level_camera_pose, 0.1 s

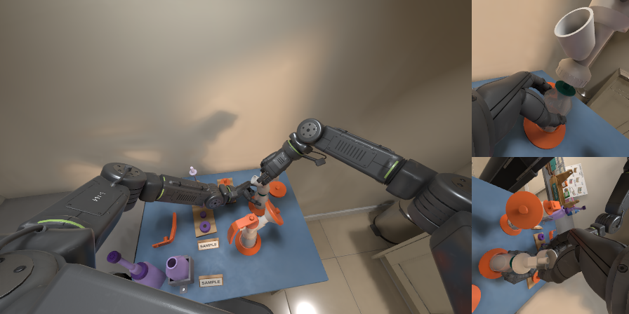R 104 511 354, -24 93 27, -74 1 -68, 36, tips 12 15 104, 20 63 105, 5 64 105, -9 35 47, -18 35 42. L 97 661 363, 82 49 -28, -33 0 -95, 44, tips 15 -8 105, 19 -64 106, 5 -65 104, -8 -35 48, -18 -34 44. Base. Camera 726, 0 76 65, 100 0 0
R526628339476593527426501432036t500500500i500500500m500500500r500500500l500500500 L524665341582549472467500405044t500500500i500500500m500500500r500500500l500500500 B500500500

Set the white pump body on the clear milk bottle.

R526628339476593527426501432021t501521495i499489498m500489497 L524667341582550472467500405029t501459488i498527492m500516495r500500499
